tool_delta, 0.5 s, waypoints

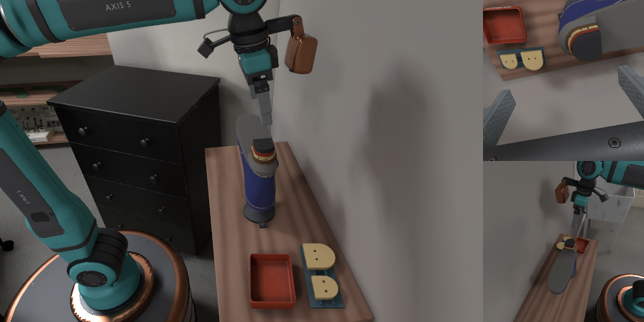R 38 280 558, 17 98 3, -15 0 99, 110. Camera 672, 0 61 79, 100 0 0

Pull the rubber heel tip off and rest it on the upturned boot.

R571487530501481502500
